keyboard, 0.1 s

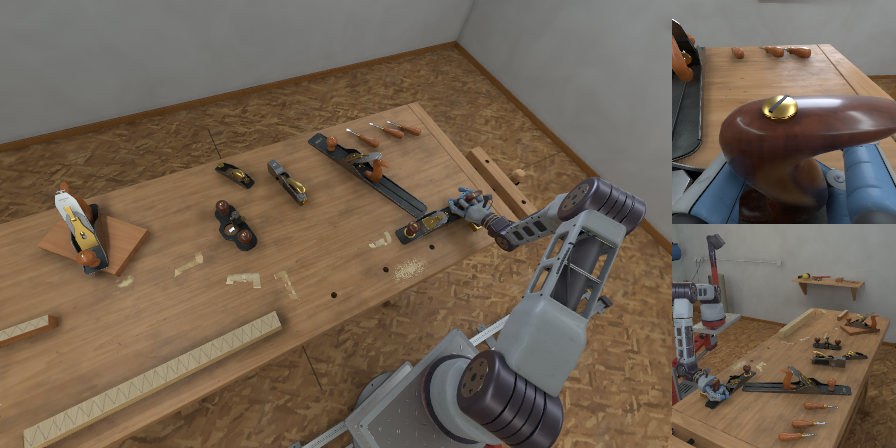R 566 907 643, -43 34 83, 89 0 46, 0, tips 18 27 113, 18 22 147, -18 -4 132, -18 -15 147. Base. Camera 948, 10 87 48, 99 -11 0

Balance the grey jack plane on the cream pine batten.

> thumb 0 -1 -1 middle 0 -3 -2
